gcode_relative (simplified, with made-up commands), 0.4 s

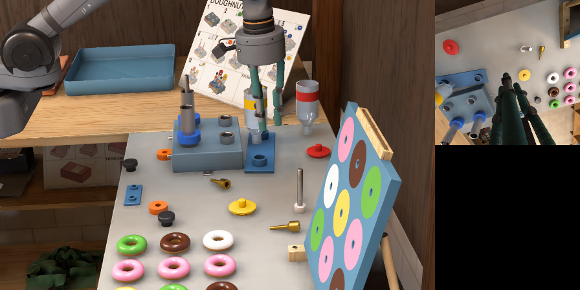R 675 -66 174, 7 0 -100, 45 -89 3, 29. Camera 553 -1496 764, 1 91 -41, 100 -3 -4

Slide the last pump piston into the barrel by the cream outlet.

G91 G1 X46.3 Y-75.3 Z-18.9 A0.1 B-1.4 C-7.5 S28.5
